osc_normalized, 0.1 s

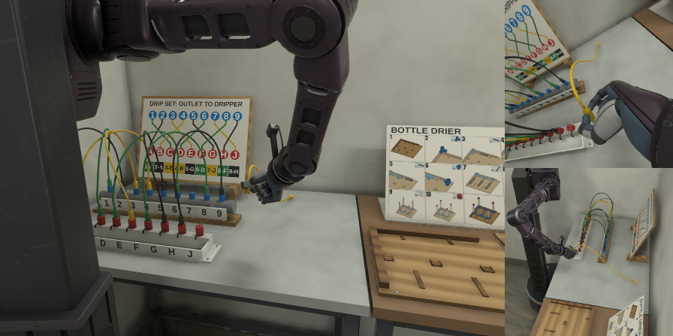R 195 -342 169, 27 86 -43, 73 -47 -49, 3, tips 15 28 90, 16 49 91, 6 38 52, -8 36 47, -18 35 43. Base. Camera -514 -352 420, 96 -1 -27, -1 -100 -1

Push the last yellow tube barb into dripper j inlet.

[0.008, 0.028, -0.006, 0.014, -0.035, 0.059, 1.00, 0.000, 0.000, 0.000, 0.000, 0.000, 0.000, 0.000, 0.000, 0.000, 0.000, 0.000, 0.000, 0.000, 0.000, 0.000, 0.000, 0.000, 0.000]
